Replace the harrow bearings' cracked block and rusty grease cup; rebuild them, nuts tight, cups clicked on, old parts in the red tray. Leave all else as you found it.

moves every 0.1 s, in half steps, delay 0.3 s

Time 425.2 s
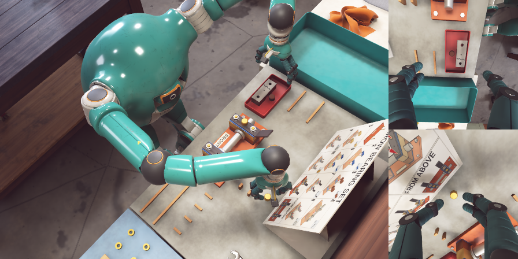C560 R525785356500600500400500492036t500473646i512526647m488526646e449730353 L537759452500600500425500567115t500566645i512435646m488435647e544713525

hold
R500520506
R500540513
R500546513
R501538508
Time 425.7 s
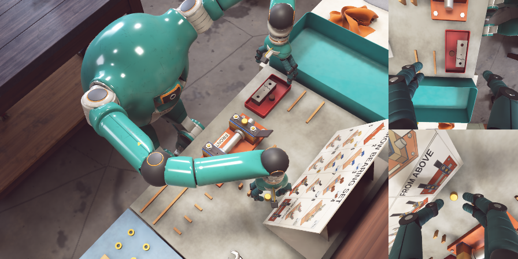C560 R525787356500600500400500492036t500473646i512526647m488526646e449731353 L537759452500600500425500567115t500566645i512435647m488435647e544713525

R499534504
R498528501
R499518498
hold
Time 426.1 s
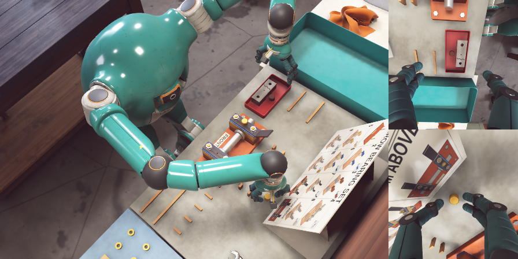C560 R525796358500600500400500492036t500473646i512526647m488526646e449735352 L537759452500600500425500567115t500566645i512435647m488435647e544713525

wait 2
Rt500506500i500495500m500495500
hold
Ri500495500
Rt500506500i500495500m500495500
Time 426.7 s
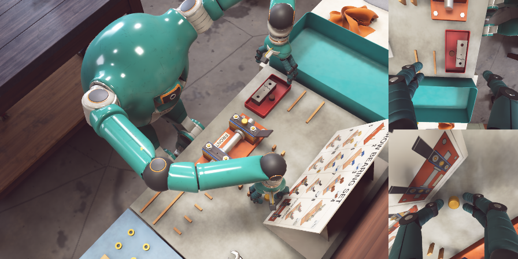C560 R525798358500600500400500492035t500474646i512525647m488525646e449737352 L537759452500600500425500567115t500566645i512435646m488435647e544713525

Rt500506500i500495500m500495500
Ri500495500
Rt500506500i500495500m500495500
Rt500506500i500495500m500495500
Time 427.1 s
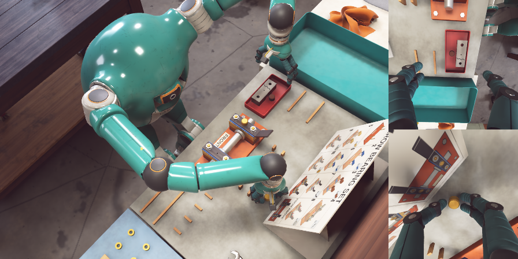C560 R525798358500600500400500492021t500481646i512519647m488519647e449737352 L537759452500600500425500567115t500566645i512435646m488435647e544713525

Rt500501500i500499500m500498500
Rt500506497i500495498m500496498
Rt500511494i500491496m500492496
Rt500516492i500488495m500489495
R500496500t500515493
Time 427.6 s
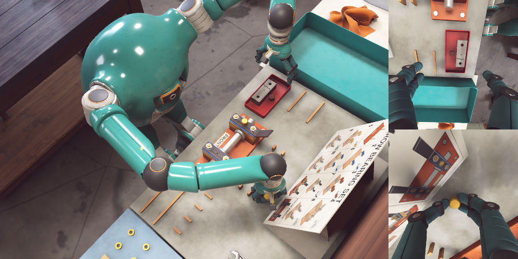C560 R525798358500600500400500492015t500484646i512516647m488516647e449737352 L537759452500600500425500567115t500566645i512435647m488435647e544713525

R501488502
R501480502t500514494
R500474500
R499478498
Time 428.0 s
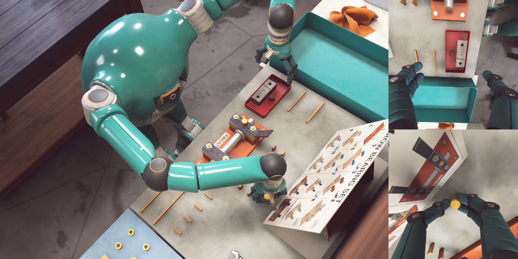C560 R525797358500600500400500492012t500486645i512515646m488515646e449736352 L537759452500600500425500567115t500566645i512435646m488435647e544713525

hold
hold
hold
R501472502
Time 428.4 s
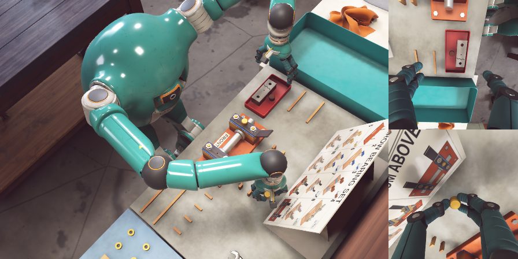C560 R525793358500600500400500492012t500486645i512515646m488515646e449734352 L537759452500600500425500567115t500566645i512435647m488435647e544713525

R501442502
R501414502
R499400503
R491392509500494500500e499442517
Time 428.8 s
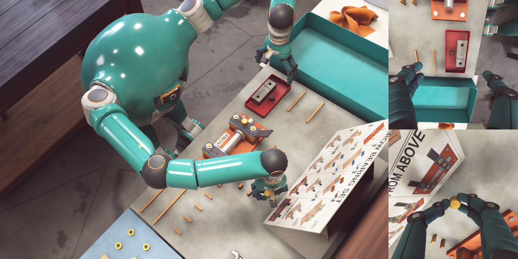C560 R525787358500600500400500492012t500486645i512515646m488515646e449731353 L537759452500600500425500567115t500566645i512435647m488435647e544713525

R477400520500486500500e486442509
R452428539500472500500
R429462558503458501500
R417490566501452502500
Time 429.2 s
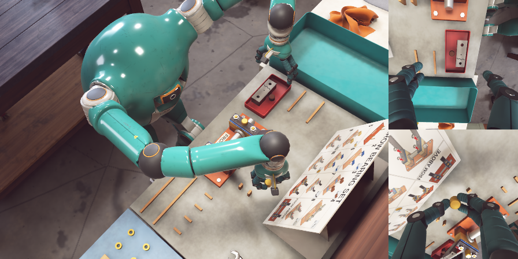C560 R523765360500600499401500487012t500486645i512515646m488515646e448720356 L537759452500600500425500567115t500566645i512435647m488435647e544714525

R414506571500450500500
R415514573503450501500
R416516570503450501500
R420524565501454502500
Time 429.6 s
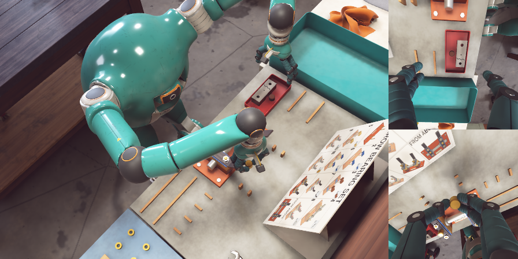C560 R506761374501600499411500455012t500486645i512515646m488515646e436717348 L537759452500600500425500567115t500566645i512435647m488435647e544714525

R432536556501460502500e474506485
R456546538503474501500
R479546518503488501500
R494532506
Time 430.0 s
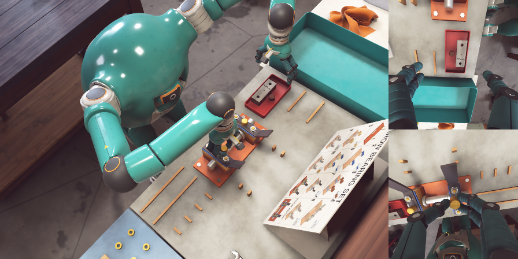C560 R489766387500600499431500428012t500486645i512515646m488515646e428718344 L537759452500600500425500567115t500566645i512435646m488435647e544714525

R498512501501498502500
hold
hold
R503510501t500516493i500486494m500487495
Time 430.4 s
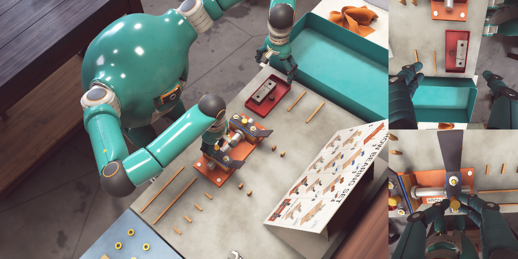C560 R486772390500600500435500424012t500486645i512515646m488515646e427720343 L537759452500600500425500567115t500566645i512435647m488435647e544714525

R504520501t500520490i500482492m500484494
R503522501t500521490
R500518500i500482492m500484493
R500516500
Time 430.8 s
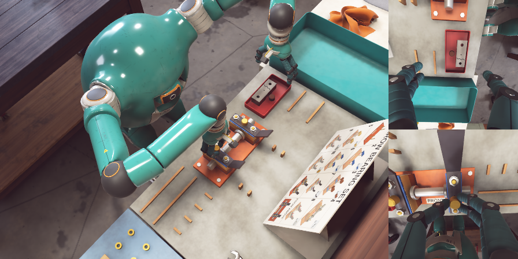C560 R487774390500600500435500424012t500486645i512515646m488515646e428721343 L537759452500600500425500567115t500566645i512435647m488435647e544714525

R499514498
R502514499
R502518499
R502518499
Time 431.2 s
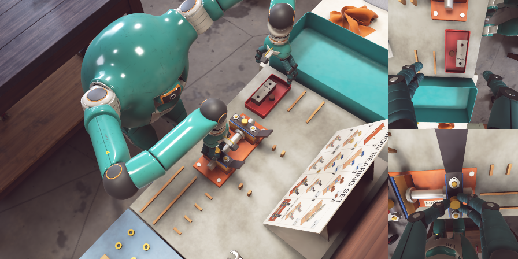C560 R487777390500600500435500424011t500487645i512514646m488515646e428723342 L536759452500600500425500567115t500566645i512435647m488435647e544714525

hold
Rt500521489i500484493
hold
hold
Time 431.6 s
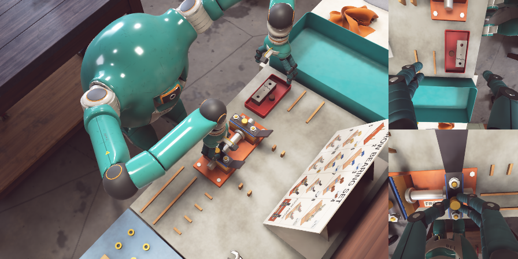C560 R487778390500600500435500424011t500488644i512515645m488515645e428723342 L536759452500600500425500567115t500566645i512435647m488435647e544714525

R501506497
R501498497
R502496499
R502492499
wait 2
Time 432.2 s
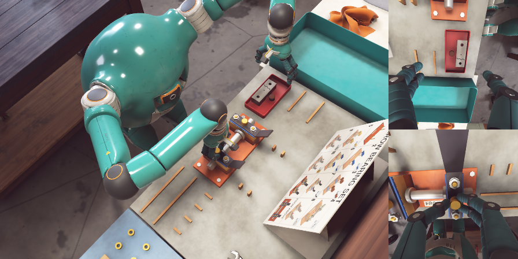C560 R487778390499600500435499424011t500487644i512515646m488516645e428723342 L537759452500600500425500567115t500566645i512435646m488435647e544714525

Rt500516492i500487495m500487495
Rt500505498i500495499m500495499
Rt500499500i500501500m500501500
Rt500498500i500502500m500502500
Rt500497499i500503499m500503499
Rt500496499i500504499m500503499
Rt500486500i500513500m500513500
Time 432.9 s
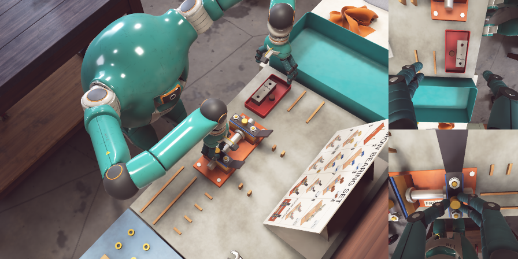C560 R487777390500600500435500424015t500485645i512517646m488518646e428723342 L537759452500600500425500567115t500566645i512435646m488435647e544714525

Rt500478501i500520501m500524500
Ri500517501m500519501
Rm500510500
Rt500495500m500501500
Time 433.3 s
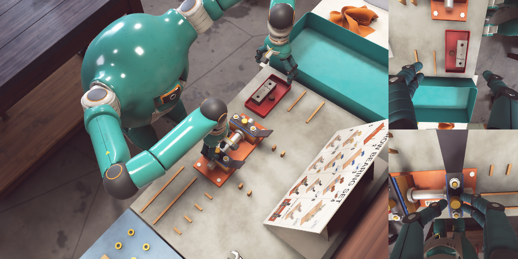C560 R487777390500600500435500424038t500474645i512527646m488529646e428723342 L537759452500600500425500567115t500566645i512435646m488435647e544714525

hold
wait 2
R500496500
R500484500
R499468498
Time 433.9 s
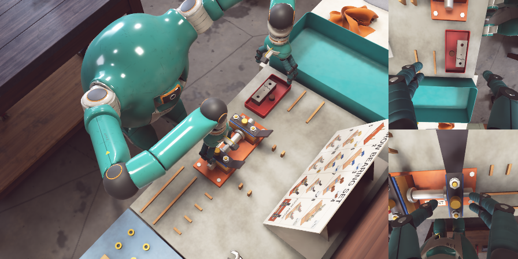C560 R487777390500600500435500424060t500462645i512538647m488539646e428723342 L537759452500600500425500567115t500566645i512435647m488435647e544714525

R494458496
R484454491
R466458475e457478491
R447466463
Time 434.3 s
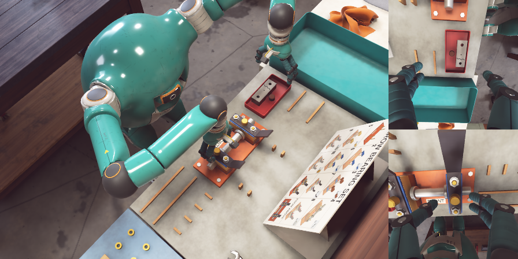C560 R486771389500600500435500424060t500462645i512538647m488539646e427720343 L537759452500600500425500567115t500566645i512435647m488435647e544714525

R439472457
R442474458
R455480467500500500500
R472486478
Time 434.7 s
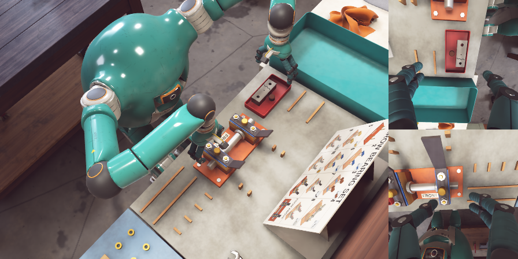C560 R476763382500600500435500424060t500462645i512538647m488539646e415717340 L537759452500600500425500567115t500566645i512435646m488435647e544714525

R486494490
R495498497
hold
hold
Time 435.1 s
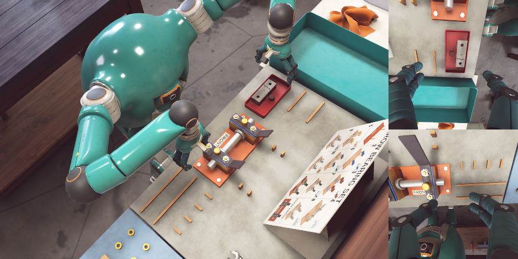C560 R469760377500600500435500424060t500462645i512538647m488539646e406717339 L536759452500600500425500567115t500566645i512435647m488435647e544714525

hold
hold
hold
hold
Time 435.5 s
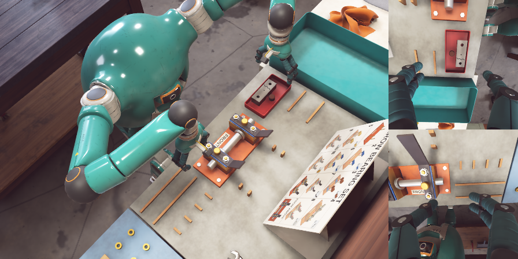C560 R469760377500600500435500424060t500462645i512538647m488539646e406717339 L537759452500600500425500567115t500566645i512435647m488435647e544714525

hold
hold
hold
hold
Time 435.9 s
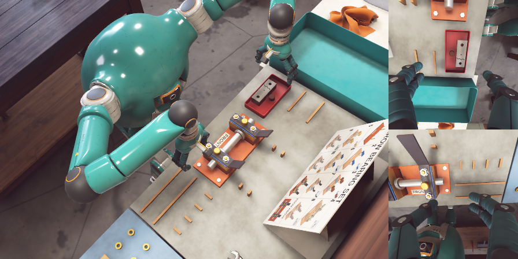C560 R469760377500600500435500424060t500462645i512538647m488539646e406717339 L537759452500600500425500567115t500566645i512435647m488435647e544714525

done
